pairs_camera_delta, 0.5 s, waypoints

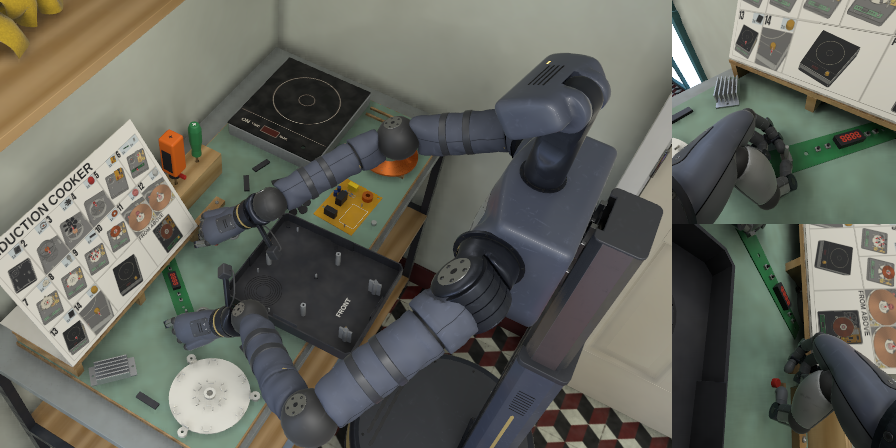R -282 38 1722, -26 19 95, -91 28 -31, 11, tips 18 29 106, 17 65 108, 7 44 74, -10 40 66, -21 39 60. L -326 206 1604, -29 4 96, 92 -26 29, 3, tips 18 -33 107, 19 -57 108, 6 -45 62, -10 -43 56, -22 -42 51. Base. Camera 2253, 8 -61 -79

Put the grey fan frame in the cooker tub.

R: position x=-3 y=+3 z=+16 rotation rx=+0.2 ry=+0.0 rz=+0.0 grip=+1 thumb thumb_x=+0 thumb_y=+0 thumb_z=+0 index index_x=+0 index_y=+0 index_z=+0 middle middle_x=+0 middle_y=+0 middle_z=+0 ring ring_x=+0 ring_y=+0 ring_z=+0 little little_x=+0 little_y=+0 little_z=+0 | L: position x=+0 y=+0 z=+0 grip=-3 thumb thumb_x=+0 thumb_y=-7 thumb_z=-3 index index_x=+1 index_y=+8 index_z=-5 middle middle_x=+0 middle_y=+0 middle_z=+0 ring ring_x=+0 ring_y=+0 ring_z=-1 little little_x=+0 little_y=+0 little_z=+0 | base forward=+0 left=+0 turn_left=+0.0
